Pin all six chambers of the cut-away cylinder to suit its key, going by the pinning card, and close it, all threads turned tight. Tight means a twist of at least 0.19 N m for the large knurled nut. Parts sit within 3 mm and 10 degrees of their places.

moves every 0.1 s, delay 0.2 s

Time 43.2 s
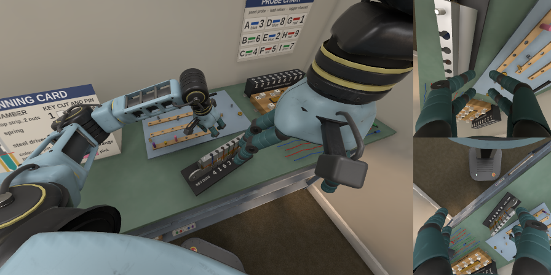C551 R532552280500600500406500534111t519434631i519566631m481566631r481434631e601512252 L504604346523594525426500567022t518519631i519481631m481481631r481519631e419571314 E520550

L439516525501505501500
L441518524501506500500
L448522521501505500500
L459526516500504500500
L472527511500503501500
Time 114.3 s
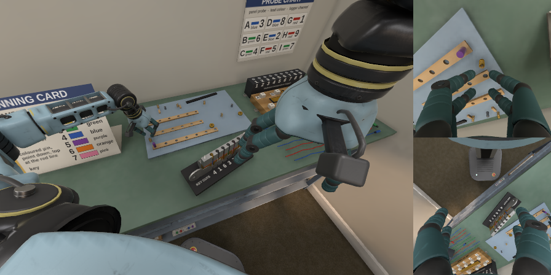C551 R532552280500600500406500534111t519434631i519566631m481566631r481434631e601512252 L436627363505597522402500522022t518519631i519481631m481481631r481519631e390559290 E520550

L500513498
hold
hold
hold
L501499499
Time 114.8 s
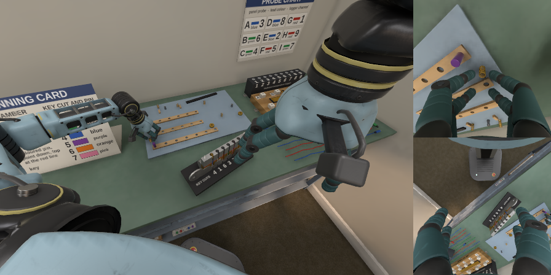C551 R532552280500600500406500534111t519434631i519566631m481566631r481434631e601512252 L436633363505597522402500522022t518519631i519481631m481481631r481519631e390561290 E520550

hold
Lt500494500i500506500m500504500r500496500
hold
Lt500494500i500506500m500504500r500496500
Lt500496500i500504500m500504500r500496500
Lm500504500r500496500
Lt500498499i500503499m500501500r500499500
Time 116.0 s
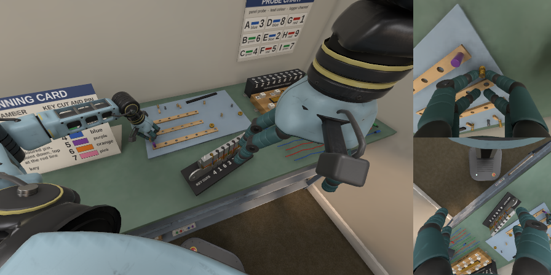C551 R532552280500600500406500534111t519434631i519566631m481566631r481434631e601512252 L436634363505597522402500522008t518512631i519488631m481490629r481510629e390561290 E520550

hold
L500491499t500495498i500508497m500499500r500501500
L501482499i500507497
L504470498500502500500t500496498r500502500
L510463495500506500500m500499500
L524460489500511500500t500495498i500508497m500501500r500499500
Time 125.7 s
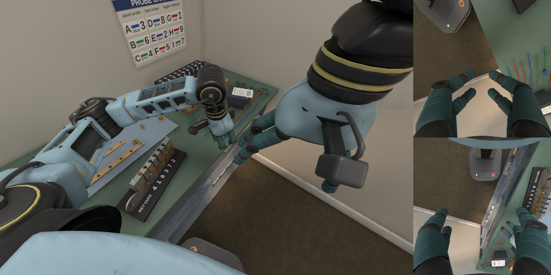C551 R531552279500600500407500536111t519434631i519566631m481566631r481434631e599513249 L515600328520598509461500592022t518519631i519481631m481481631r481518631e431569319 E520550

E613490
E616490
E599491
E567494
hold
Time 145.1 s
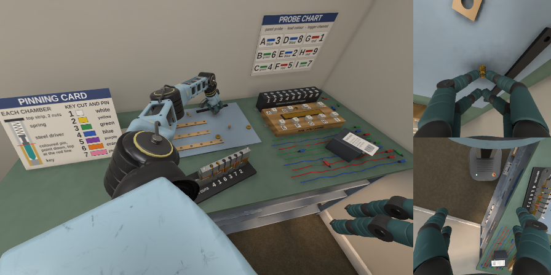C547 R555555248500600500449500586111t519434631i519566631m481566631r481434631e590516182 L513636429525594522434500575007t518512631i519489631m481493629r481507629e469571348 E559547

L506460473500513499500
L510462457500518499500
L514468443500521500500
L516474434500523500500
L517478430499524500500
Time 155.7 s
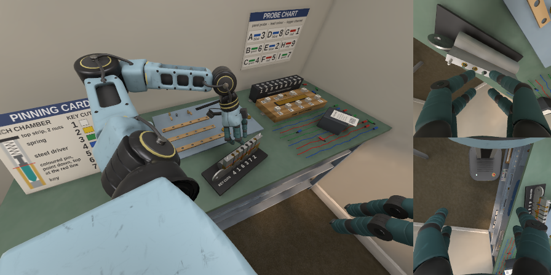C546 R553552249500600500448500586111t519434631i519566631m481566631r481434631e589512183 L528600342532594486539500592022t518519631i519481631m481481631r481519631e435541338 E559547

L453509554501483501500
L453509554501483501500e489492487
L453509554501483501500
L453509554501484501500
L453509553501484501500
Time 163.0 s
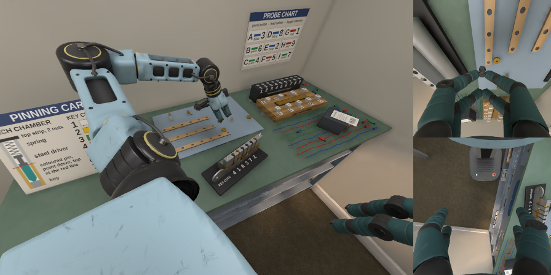C546 R554551249500600500449500586111t519434631i519566631m481566631r481434631e589512183 L518601375532594513463500593007t518512630i519488631m481494629r481507629e432535334 E559547

L551488455
L550491457500502499500
L545497461500502499500
L537504467e540544512
L525511476e528528506
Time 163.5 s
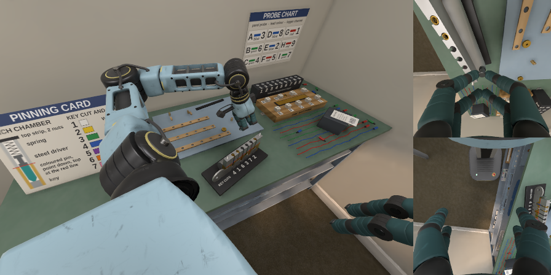C546 R554551249500600500449500586111t519434631i519566631m481566631r481434631e589512183 L536597359532594512466500594007t518512630i519488631m481494629r481507629e443550343 E559547

L514514485e515514503
L506511492500501500500
hold
L500502498
hold
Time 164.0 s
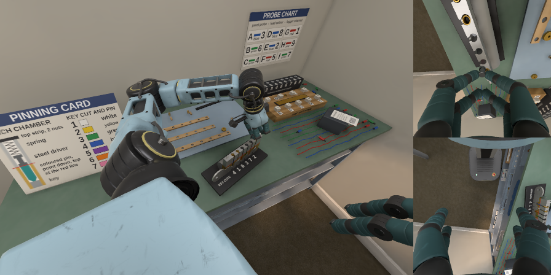C546 R553551249500600500448500586111t519434631i519566631m481566631r481434631e589512183 L546601350533594511468500595007t518512630i519488631m481494629r481507629e453562347 E559547

hold
hold
L500503500
L500507501
L501510501
L501510501
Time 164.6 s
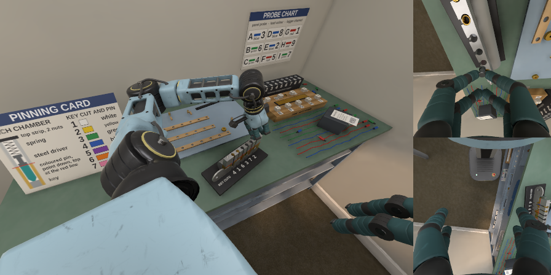C546 R553551249500600500448500586111t519434631i519566631m481566631r481434631e589512183 L547602350533594511468500595007t518512630i519488631m481494629r481507629e453562347 E559547

L501507500
hold
hold
L499500499
hold
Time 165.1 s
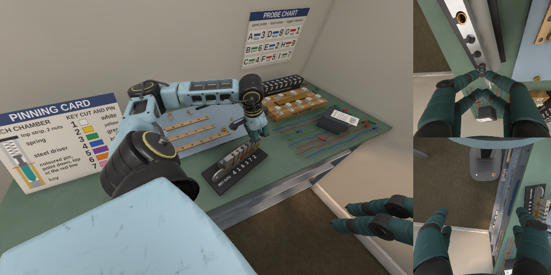C546 R553551249500600500448500586111t519434631i519566631m481566631r481434631e589512183 L547605351533594511468500595007t518512630i519488631m481494629r481507629e453563346 E559547

hold
L499501499
L500502499i500509496
L500504498
L500505498
L499505498
L499506499
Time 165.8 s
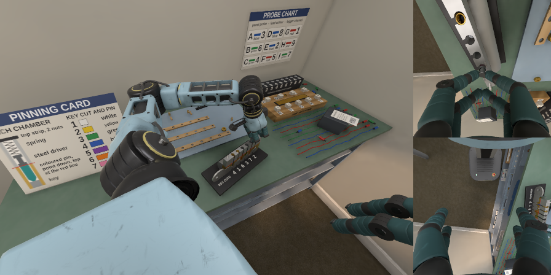C546 R553551249500600500449500586111t519434631i519566631m481566631r481434631e589512183 L547606351533594511468500595007t518512630i519488631m481494629r481507629e453563346 E559547

hold
Lm500505498
hold
hold
hold
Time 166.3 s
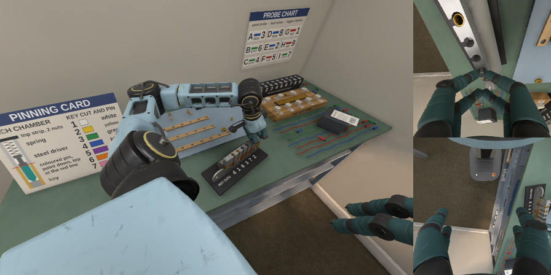C546 R553551249500600500448500586111t519434631i519566631m481566631r481434631e589512183 L547608351533594511468500595007t518512630i519488631m481494629r481507629e453563346 E559547

Lt500498499i500505498m500502499r500498499
Lt500501500i500501500m500499500r500499500
Lt500502500i500498500m500498500r500502500
Lt500504500i500495500m500496500r500504500
Lt500506500i500493500m500491501r500508501
Lt500504500i500495500m500491501r500509501
Lm500492501r500507501
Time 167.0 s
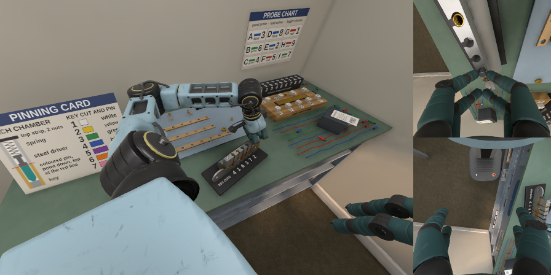C546 R553551249500600500449500586111t519434631i519566631m481566631r481434631e589512183 L547608351533594511468500595012t518514631i519486631m481492629r481509629e453563346 E559547

Lr500505501
Lt500501500
hold
L500495498m500499500
L500488498
L499481505500498500500
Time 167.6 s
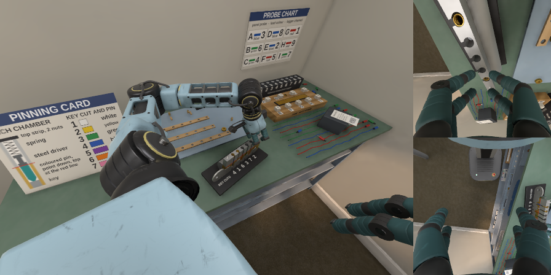C546 R553551249500600500448500586111t519434631i519566631m481566631r481434631e589512183 L547608351533594511468500595021t518519631i519481631m481482631r481518631e453563346 E559547

L497477516500496501500
L495482532500494502500
L493493548499492503500
L491504559499491503500
L489512565499490503500
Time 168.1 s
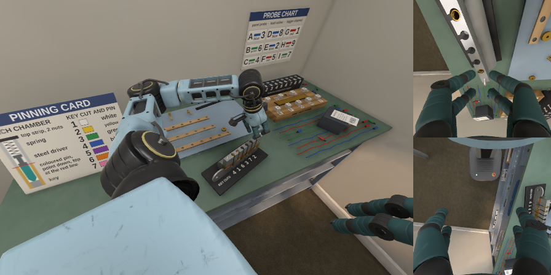C546 R553551249500600500449500586111t519434631i519566631m481566631r481434631e589512183 L546602355532594512465500594022t518519631i519481631m481481631r481519631e454562347 E559547

L489517568500489503500
L489519568500489503500
L489519568500489503500
L488519569499489503500
L489521568499489503500
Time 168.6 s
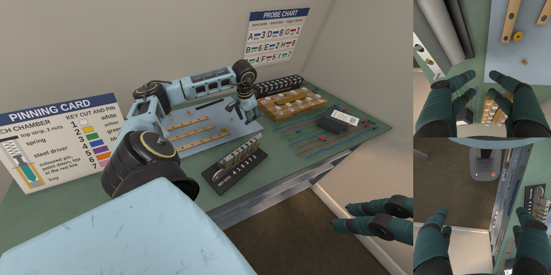C546 R553551249500600500448500586111t519434631i519566631m481566631r481434631e589512183 L543606381526596513453501588022t518519631i519481631m481481631r481519631e457564347 E559547

L489523566500489503500
L490527557500490503500
L492530546500491503500
L494530531501493503500
L496527517501495502500
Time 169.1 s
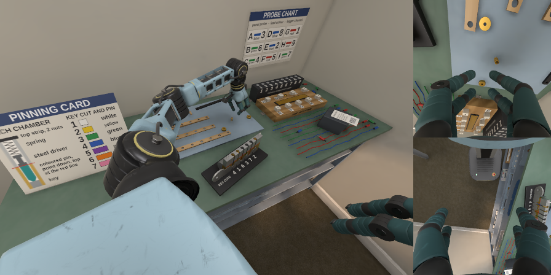C546 R553551249500600500449500586111t519434631i519566631m481566631r481434631e589512183 L539614405521597513442502581022t518519631i519481631m481481631r481519631e472568348 E559547

L498520507
L498512501
hold
hold
hold
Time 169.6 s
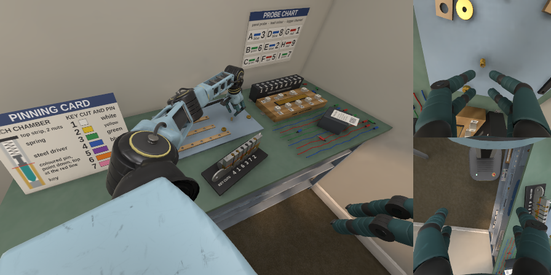C546 R553551249500600500449500586111t519434631i519566631m481566631r481434631e589512183 L537624416518597514436501577022t518519631i519481631m481481631r481519631e481570347 E559547

L500499499
hold
hold
hold
L500507498
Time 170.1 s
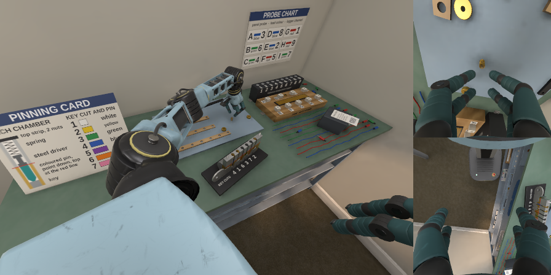C546 R553551249500600500449500586111t519434631i519566631m481566631r481434631e589512183 L537625416517597514436500576022t518519631i519481631m481481631r481519631e481570347 E559547

L501516498
L501521498
L500520498
L499513498
hold
hold
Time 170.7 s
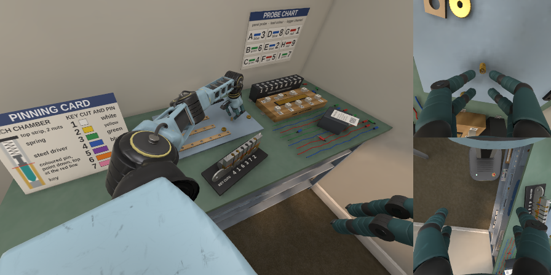C546 R553551249500600500449500586111t519434631i519566631m481566631r481434631e589512183 L537631416517597514436500576022t518519631i519481631m481481631r481519631e483571346 E559547

hold
hold
Lt500496500i500504500m500504500r500495500
hold
Lt500496500i500504500m500504500r500495500
Lt500496500i500504500m500504500r500495500
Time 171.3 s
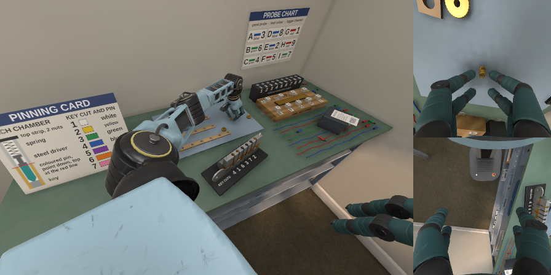C546 R553551249500600500449500586111t519434631i519566631m481566631r481434631e589512183 L537633416517597514436500576020t518518631i519482631m481482631r481518631e483572346 E559547

Lt500496500i500504500m500504500r500497500
Lt500499499i500502499m500502499r500497499
Lt500496498i500507497m500507497r500493497
Li500508497r500493497
Li500505498m500504499r500495498
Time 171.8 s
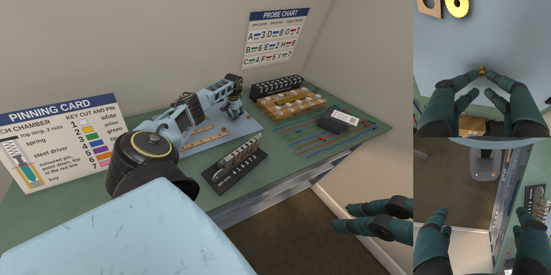C546 R553551249500600500448500586111t519434631i519566631m481566631r481434631e589512183 L537633416517597514436500576010t518513631i519487631m481488631r481511631e483572346 E559547

hold
hold
L500491499i500505498
L500482498501500501500m500502499
L500470496501499501500i500506498
L499462490
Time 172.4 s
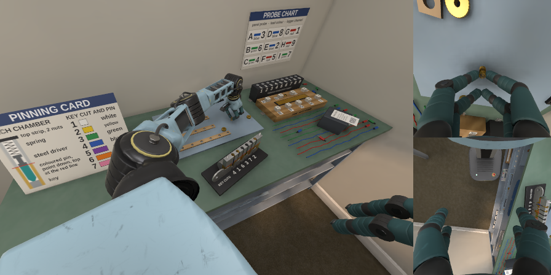C546 R553551249500600500448500586111t519434631i519566631m481566631r481434631e589512183 L537633416517597514436500576008t518513630i519488630m481492629r481506629e483572346 E559547

L499458476500498500500r500498499
L498459460500497500500
L497464445499496500500
L497470435499496500500
L497475431499496500500
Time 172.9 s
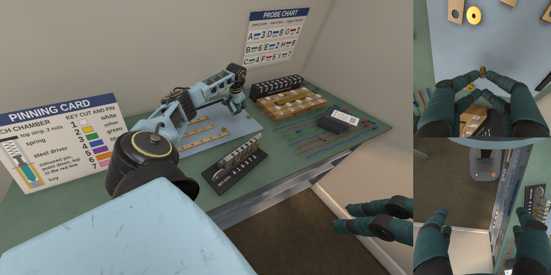C546 R553551249500600500448500586111t519434631i519566631m481566631r481434631e589512183 L537619411516597516434499575008t518513630i519488630m481492629r481506629e474569347 E559547

L498477429498496500500
L498478428498496500500
L497478428498496500500
L497479428498496500500
L497479429498496500500
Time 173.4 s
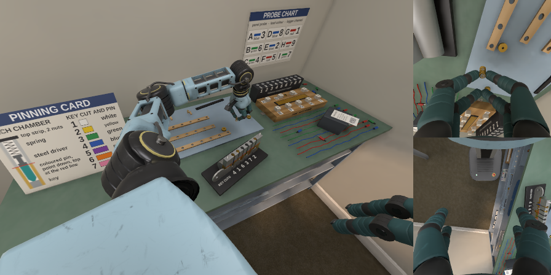C546 R554551249500600500449500586111t519434631i519566631m481566631r481434631e589512183 L537608386516597518429499571008t518513630i519488630m481492629r481506628e458565347 E559547

L498481430498496501500
L498484432498496501500
L498493439
L498502449499497500500
L499511465
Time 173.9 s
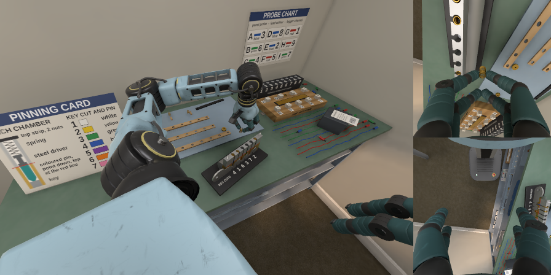C546 R553551249500600500448500586111t519434631i519566631m481566631r481434631e589512183 L536601361515597518426499567008t518513630i519488630m481492629r481506628e453561347 E559547

L499515480
L499513491
hold
hold
L500500498
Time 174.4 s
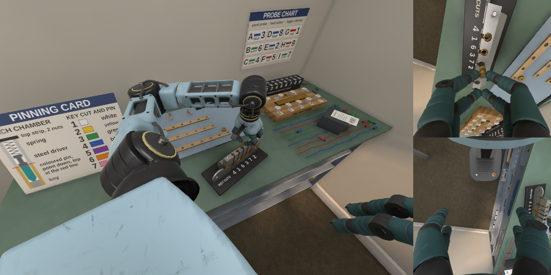C546 R553551249500600500448500586111t519434631i519566631m481566631r481434631e589512183 L536603345514597518424499565008t518513630i519488630m481492629r481506628e454563347 E559547

hold
hold
L500501498
L501502498
L501504498
L500505498
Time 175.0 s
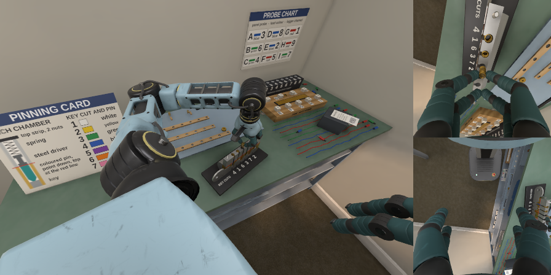C546 R553551249500600500449500586111t519434631i519566631m481566631r481434631e589512183 L536605345514597517424499565008t518513630i519488630m481492629r481506628e453563347 E559547

L500507498
L499508498
L499506499
hold
L500501499
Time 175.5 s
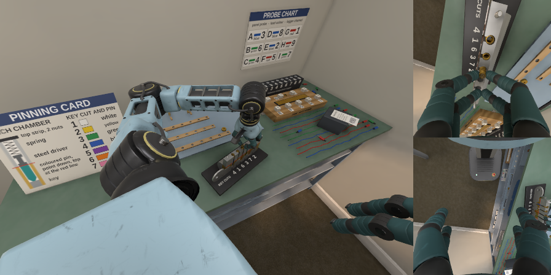C546 R553551249500600500449500586111t519434631i519566631m481566631r481434631e589512183 L536608345514597517424499565008t518513630i519488630m481492629r481506628e454563346 E559547

hold
hold
hold
Lt500498500i500503499m500501500r500499500
Lt500499500i500499500m500499500r500499500
Lt500502500i500498500m500498500r500502500
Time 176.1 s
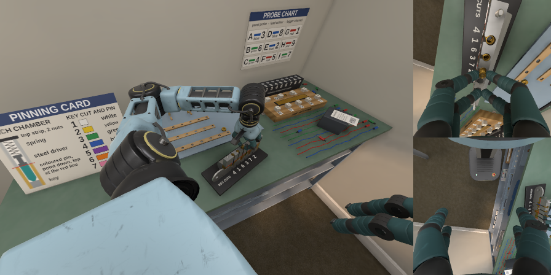C546 R553551249500600500448500586111t519434631i519566631m481566631r481434631e589512183 L536608345514597517424499565008t518513630i519488630m481492629r481506628e453564346 E559547

Lt500504500i500496500m500496500r500504500
Lt500504500m500496500r500504500
Li500497500m500495501r500507501
Lt500502500i500497500m500494501r500508501
Li500497501m500495502r500507502
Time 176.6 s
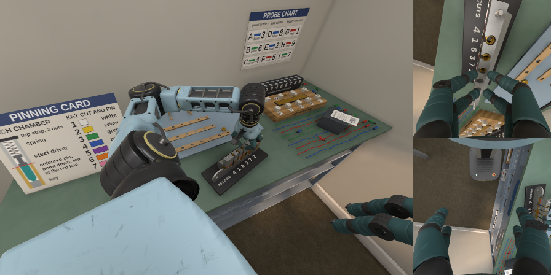C546 R553551249500600500448500586111t519434631i519566631m481566631r481434631e589512183 L536608345514597517424499565015t518516630i519485630m481489629r481509629e453564346 E559547

Lt500501501m500496502r500505502
Lt500501501m500497501r500503501
L499495499
L499488499500499500500
L495481504500497499500r500501500
L489478513500493499500
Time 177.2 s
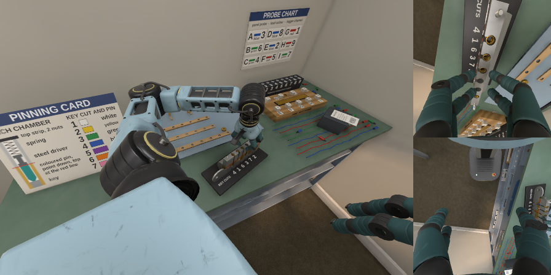C546 R553551249500600500448500586111t519434631i519566631m481566631r481434631e589512183 L536608345514597517424499565021t518519631i519481631m481482631r481518631e453564346 E559547

L479481526501488499500
L470487538501484499500
L464495547502481499500
L460501552502480499500
L458505554502479499500
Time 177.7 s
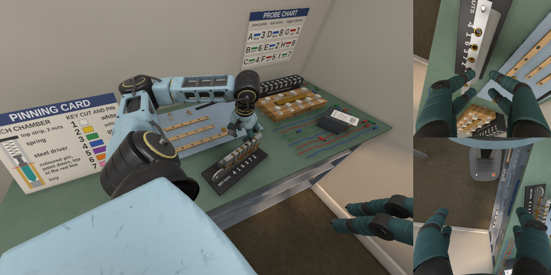C546 R553551249500600500448500586111t519434631i519566631m481566631r481434631e589512183 L531602352513597519417500556021t518519631i519481631m481481631r481519631e448557345 E559547

L457508555502479499500
L457509555503478500500
L456509555503478500500
L456509556503478500500
L456510555503478500500
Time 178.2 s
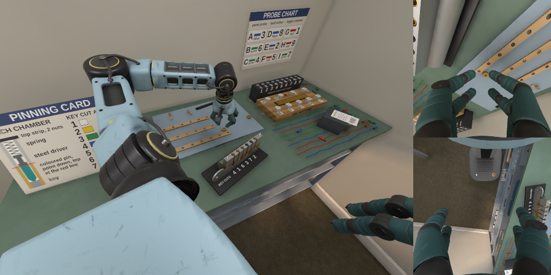C546 R554551249500600500449500586111t519434631i519566631m481566631r481434631e589512183 L517604371509597523406501533021t518519631i519481631m481481631r481519631e437542340 E559547

L456511555503478500500
L457511555503478500500
L457510555503478501500
L457511554503478501500
L456511554503478501500
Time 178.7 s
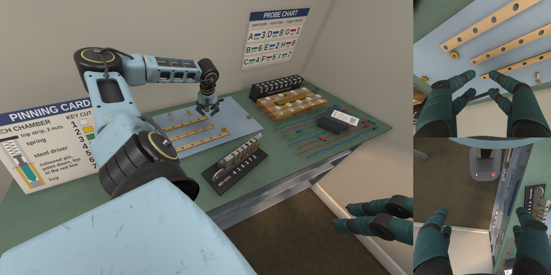C546 R554551249500600500449500586111t519434631i519566631m481566631r481434631e589512183 L499608394502596528400501504021t518519631i519481631m481481631r481519631e436538338 E559547

L457512554503478501500
L457514553503479501500
L459517551503479501500
L462521545503480502500
L469525537502482502500
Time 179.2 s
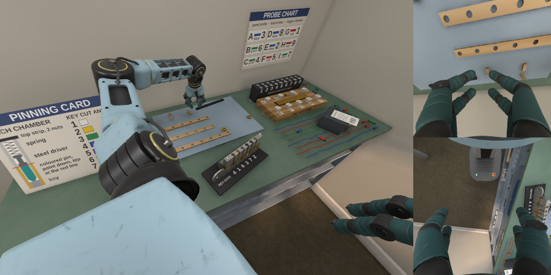C546 R554551249500600500449500586111t519434631i519566631m481566631r481434631e589512183 L481613419492595530404501471021t518519631i519481631m481481631r481519631e440546342 E559547

L478527525502486502500
L488526513502490501500
L495520504
L499512500501497501500
L500505498
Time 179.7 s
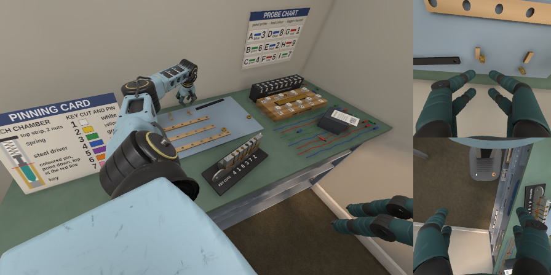C547 R557552248500600500448500586111t519434631i519566631m481566631r481434631e593513182 L471623432484594529413500450021t518519631i519481631m481481631r481519631e454562344 E559547

hold
hold
hold
hold
L500505498
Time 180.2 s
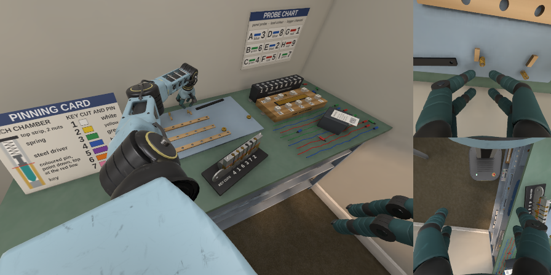C546 R554551249500600500449500586111t519434631i519566631m481566631r481434631e589512183 L468625434482594529415500448021t518519631i519481631m481481631r481519631e452563346 E559547

L500510498
L500516498
L500517498
L499516498
L499512498
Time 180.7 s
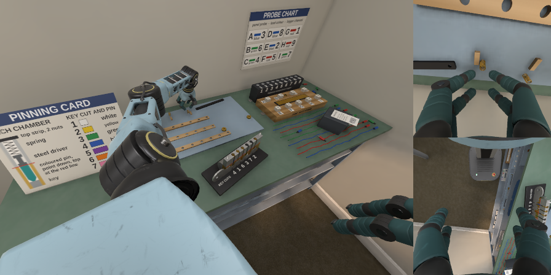C546 R554551249500600500448500586111t519434631i519566631m481566631r481434631e589512183 L468628434482594529415500448021t518519631i519481631m481481631r481519631e453564346 E559547

L499507498
hold
hold
hold
hold
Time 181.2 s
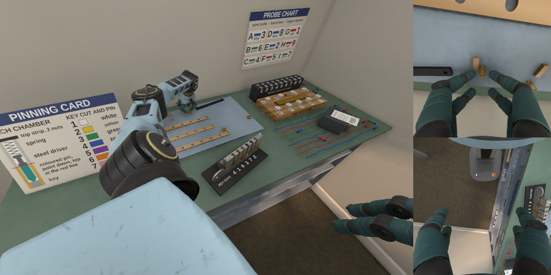C546 R554551249500600500448500586111t519434631i519566631m481566631r481434631e589512183 L468633434482594529415500448021t518519631i519481631m481481631r481519631e454566346 E559547

Lt500494500i500505500m500505500r500495500
hold
Lt500494500i500505500r500495500
Li500501500m500505500r500495500
Lt500497499i500506498m500504499r500496499
Lt500496497i500509496m500506497r500494497
hold
